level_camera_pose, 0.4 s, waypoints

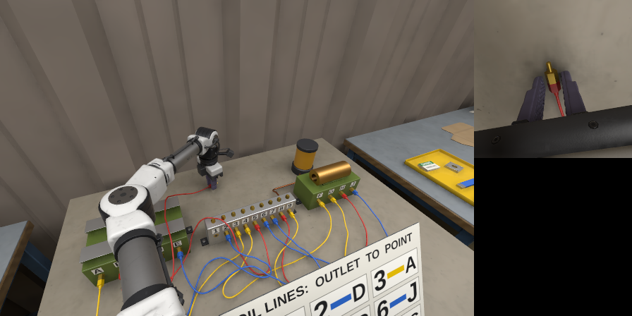R -102 613 625, 1 100 1, 59 0 -81, 23. Base. Camera 628, 0 61 79, 100 0 0
R475653406501600501559500419023 B500500500

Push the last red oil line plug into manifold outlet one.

R474653406501600501559501420000
